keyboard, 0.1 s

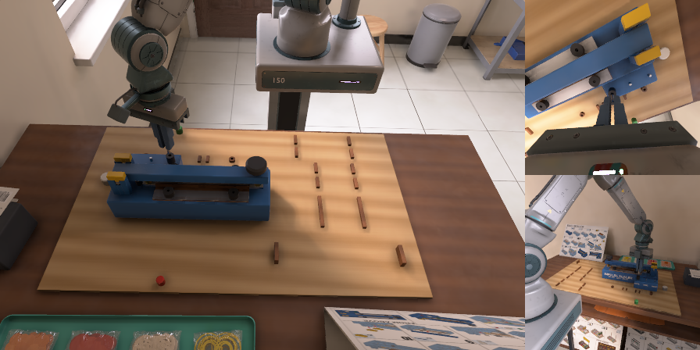R -191 527 514, 0 100 0, -94 0 35, 5. Base. Camera 646, 2 77 63, 100 -3 0

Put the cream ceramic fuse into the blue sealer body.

> f2 x5
